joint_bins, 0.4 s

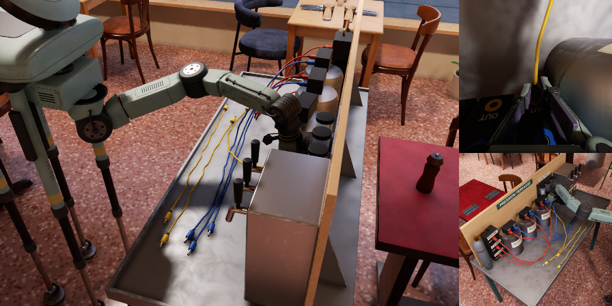R joints -40 105 91 70 -91 -90 -29, 887 83 101, 19 16 -97, 1 99 16, 15. Torso joints 570. Base. Camera 978 -901 922, -24 75 -62, 95 30 0

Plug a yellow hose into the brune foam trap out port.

129 127 128 127 129 129 128 1 128 128 128 128
